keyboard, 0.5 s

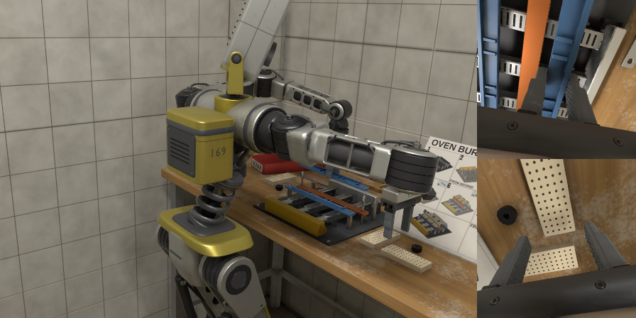R 432 534 1151, 0 100 0, -79 0 -61, 65. L 322 494 1479, -2 100 1, 79 1 61, 23. Base. Camera 602, 1 29 96, 100 -3 0

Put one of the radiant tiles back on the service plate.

R> d19 f13 s28 L> d28 f19 s15 l1 x23
